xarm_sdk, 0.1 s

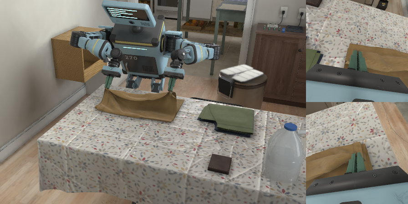R 630 -39 866, 67 -8 -74, -11 -99 1, 4. L 649 349 909, 68 -6 -74, -9 -100 0, 3. Base. Camera 2320 653 1690, -87 -21 -45, -24 97 2
right.set_servo_cartesian([630.4, -39.1, 866.0, 179.6, -42.6, -6.0])
right.set_gripper_position(29)
left.set_servo_cartesian([649.5, 348.6, 909.3, -179.7, -42.7, -5.5])
left.set_gripper_position(25)
base.move(0.0, 0.0, 0.0)

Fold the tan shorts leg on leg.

right.set_servo_cartesian([619.4, -38.3, 856.7, 179.5, -44.2, -5.9])
right.set_gripper_position(16)
left.set_servo_cartesian([627.8, 350.1, 894.1, -179.7, -44.2, -5.9])
left.set_gripper_position(0)
base.move(0.1, 0.1, 0.0)
